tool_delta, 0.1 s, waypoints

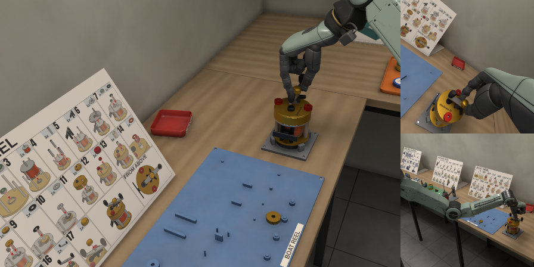R 197 484 819, -1 100 1, -85 -1 52, 0, tips 7 44 148, 34 67 151, 8 54 84, -13 51 75. Base. Camera 635, -5 60 80, 100 8 0

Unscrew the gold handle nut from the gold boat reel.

R500500501t506505500i497495498m500500500r500500500 B501500500
